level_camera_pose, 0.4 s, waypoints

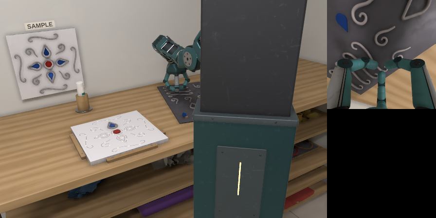R 41 504 1317, 0 100 -1, -87 0 -49, 20, tips 0 -18 136, 15 9 136, -16 9 136. Base. Camera 538, -2 41 91, 100 4 0
R510626579500600499413500451020t500500500i500500500m500500500 B500500500

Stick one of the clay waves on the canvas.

R515629585500600500408500461020
